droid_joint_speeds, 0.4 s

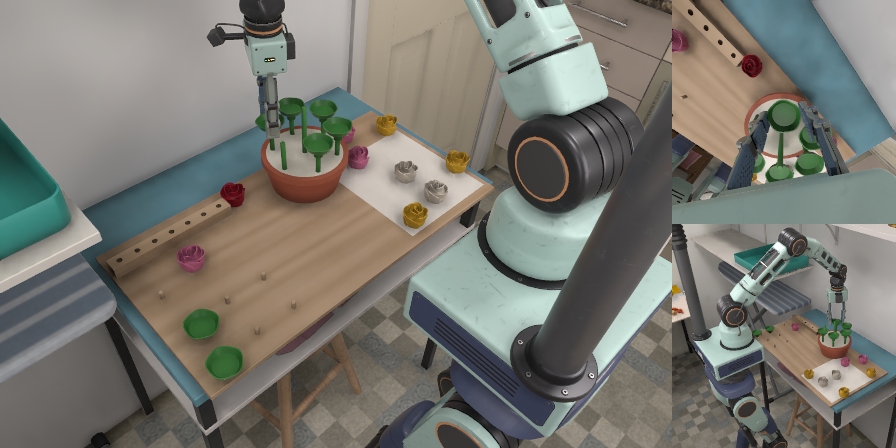R joints 11 46 16 87 -16 49 -51, 591 0 944, 1 -1 -100, 89 -46 1, 52. Torso joints 428. Base. Camera -146 531 1586, 50 -49 -72, -67 -74 3

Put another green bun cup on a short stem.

[0.01, -0.04, 0.01, 0.02, 0.01, 0.01, -0.01, 0.67, -0.001, 0.000, 0.000, 0.000]
